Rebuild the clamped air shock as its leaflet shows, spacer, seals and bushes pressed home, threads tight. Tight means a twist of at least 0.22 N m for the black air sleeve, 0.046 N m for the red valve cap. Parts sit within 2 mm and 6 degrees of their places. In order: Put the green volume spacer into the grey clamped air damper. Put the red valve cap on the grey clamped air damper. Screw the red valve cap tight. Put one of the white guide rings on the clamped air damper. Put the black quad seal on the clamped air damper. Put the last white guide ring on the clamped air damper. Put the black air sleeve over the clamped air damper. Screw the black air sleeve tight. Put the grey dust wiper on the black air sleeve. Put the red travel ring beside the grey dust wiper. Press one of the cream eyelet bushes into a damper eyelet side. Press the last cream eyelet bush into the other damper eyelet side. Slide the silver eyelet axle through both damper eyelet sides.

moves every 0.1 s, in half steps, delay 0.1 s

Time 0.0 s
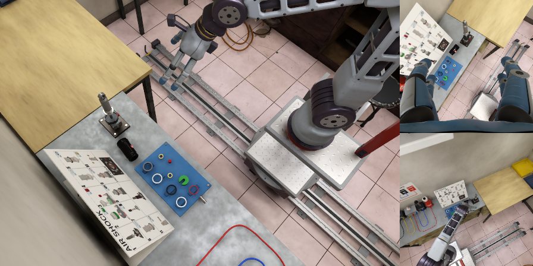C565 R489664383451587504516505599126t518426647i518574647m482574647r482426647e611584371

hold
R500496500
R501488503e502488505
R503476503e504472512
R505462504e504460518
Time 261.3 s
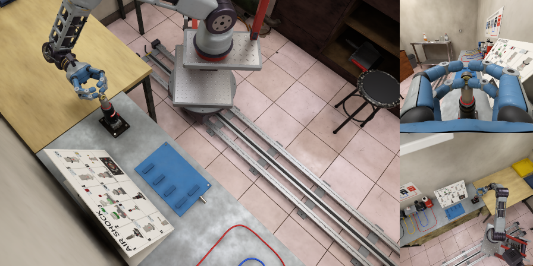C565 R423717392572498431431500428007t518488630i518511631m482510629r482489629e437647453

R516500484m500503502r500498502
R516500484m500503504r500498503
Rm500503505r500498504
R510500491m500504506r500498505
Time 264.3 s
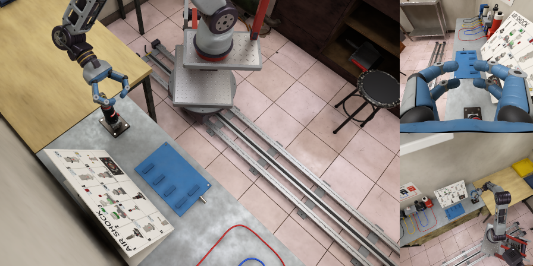C565 R446709377562545436428500430024t518480631i518520631m482520631r482480631e468616449

R579538430514502513500
R579540430513502513500
R576542431513500513500
R575546430511500512500
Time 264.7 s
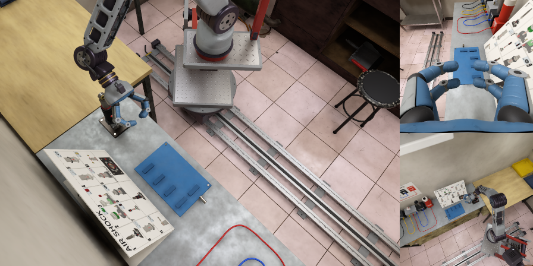C565 R462717362557557441428500431024t518480631i518520631m482520631r482480631e478613440

R574550432509502510500
R574554432509502510500
R573556434509500510500
R571556435508500509500
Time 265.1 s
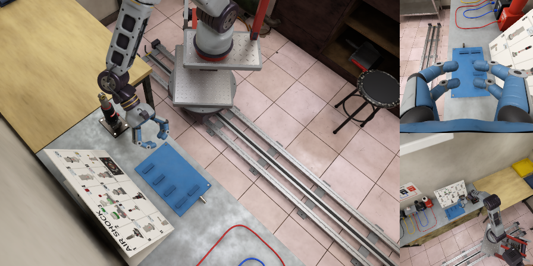C565 R478728348552566446428500431024t518480631i518520631m482520631r482480631e484615430

R568560437506502506500
R568562437504502506500
R569564435504500506500
R568564437506500506500
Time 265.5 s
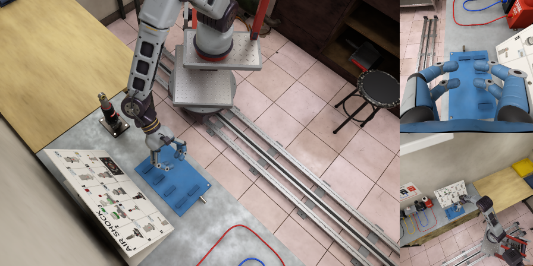C565 R492741335548571449427500431024t518480631i518520631m482520631r482480631e490621417

R568562437506500506500
R566562436504502506500
R566562438504502506500
R562558441504502506500
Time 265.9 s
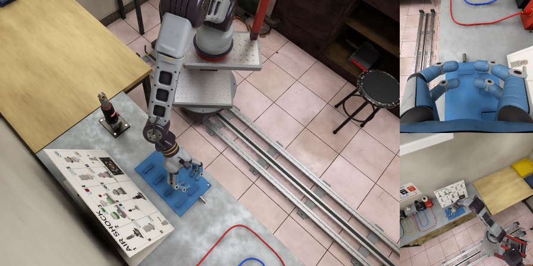C565 R506754322545576453428500431024t518480631i518520631m482520631r482480631e497630403

R553548450505500504500
R538536462503500503500
R519520481
R508506494
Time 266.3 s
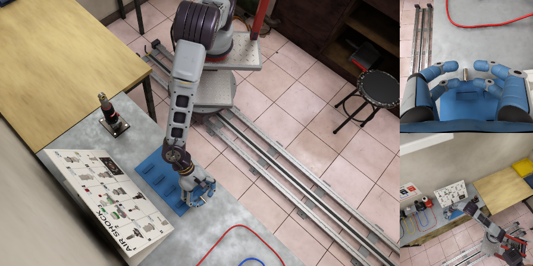C565 R517765311543579455427500431024t518480631i518520631m482520631r482480631e504639394

hold
hold
hold
R503516497
R508534494
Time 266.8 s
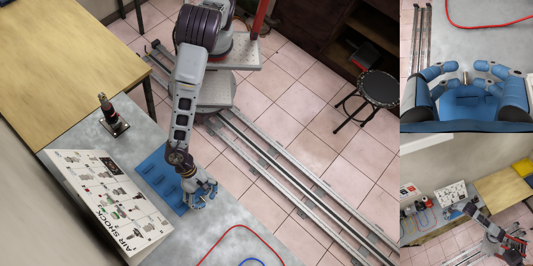C565 R519766311542579455427500431024t518480631i518520631m482520631r482480631e504640392

R510540495
R505532498
R503520499
hold
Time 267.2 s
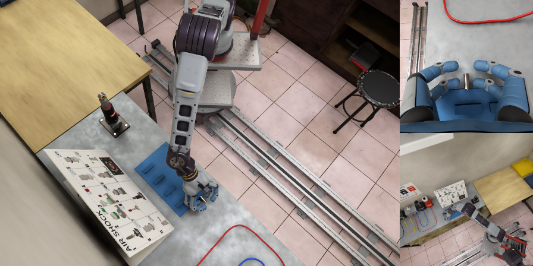C565 R520772310542579455427500431024t518480631i518520631m482520631r482480631e505644390

hold
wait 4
R500502500
hold
R500502500
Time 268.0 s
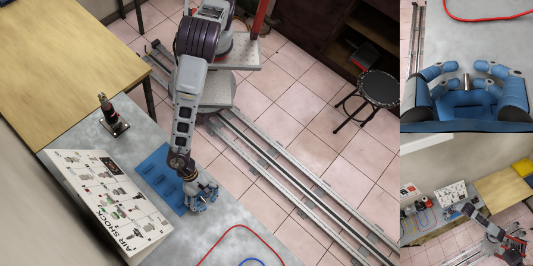C565 R520774310542579455427500431024t518480631i518520631m482520631r482480631e505645389

R500502500
hold
R500500500
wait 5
R498498499502500501500t500503500i500499500m500499500r500501500
Rt500506500i500495500m500495500r500505500
hold
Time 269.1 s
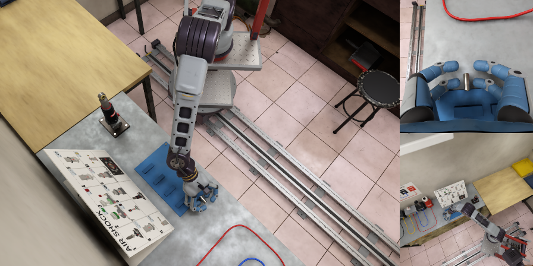C565 R520773310542579456427500431022t518481631i518519631m482519631r482481631e505645389

Rt500504500i500495500m500495500r500505500
Rt500503500i500495500m500495500r500505500
Ri500495500m500495500r500505500
Rt500503500i500496500
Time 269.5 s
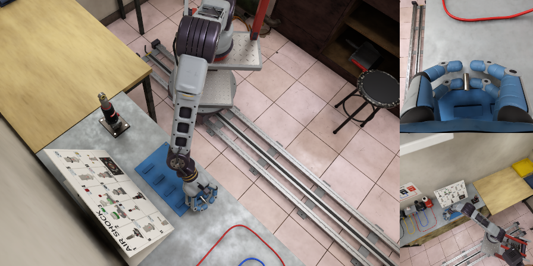C565 R520773310542579456427500431010t518487631i518513631m482513631r482487631e505645389

Rt500499499i500499499m500499499r500501499
Rt500500498i500497497m500496497r500504497
Rt500501498i500496497m500494496r500506496
R502500501
